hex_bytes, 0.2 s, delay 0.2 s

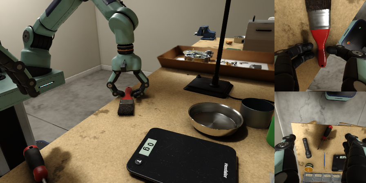R -284 156 291, 0 100 0, 50 0 87, 152, tips 0 -92 177, 15 90 178, -15 90 178. L -42 334 683, 2 100 0, -100 2 2, 36, tips 0 29 159, 15 -29 160, -15 -29 160. Camera 337, -1 42 91, 100 2 0

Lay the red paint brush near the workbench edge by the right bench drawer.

800800800800800800000800800800800800800800800800800800800800800800D4E80080080080081F80080081F800
